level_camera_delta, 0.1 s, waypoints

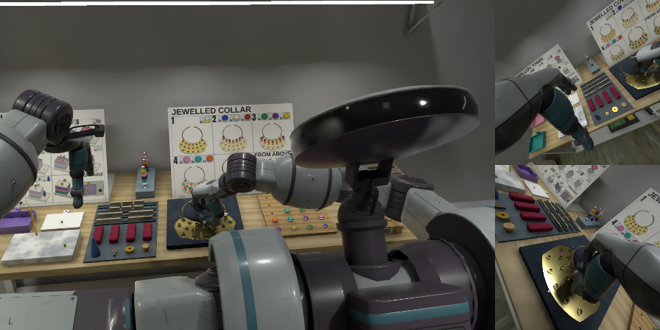R -107 771 1077, -4 100 5, -67 -6 74, 0, tips 24 43 134, 27 69 136, 9 55 79. L -381 544 902, 0 100 0, 18 0 -98, 119, tips 21 14 152, 30 -130 154, 6 -130 154. Base. Camera 795, 1 47 88, 100 -2 0

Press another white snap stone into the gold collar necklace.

R500495500501499500500m500500500 L501500500 B500500500
